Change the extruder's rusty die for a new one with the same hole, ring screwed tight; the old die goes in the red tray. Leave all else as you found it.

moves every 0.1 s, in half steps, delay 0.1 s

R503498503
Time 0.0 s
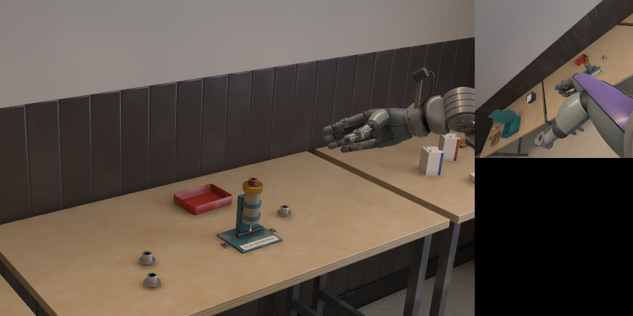C522 R555621586410531470478526594093t515490622i521603619m504605623r487605619l472601598e626615586

R503494503
R501484501e497486500
R500468503e497470497
R500454503e497456500
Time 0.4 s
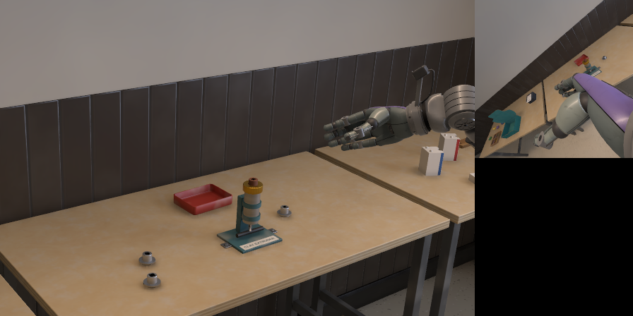C522 R555620586410531470478526594093t515490622i521603619m504605623r487605619l472601598e626614585

R503450503e497452500
R503450503e499452499
R503450503e499452499
R501448504e497450497
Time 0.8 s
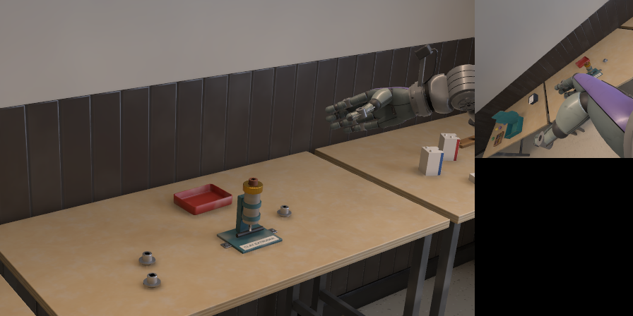C522 R555611586410531470478526594093t515490622i521603619m504605623r487605619l472601598e626605585

R500448503e497450497
R501448501e497450500
R503456503e499458499
R503456503e499458499
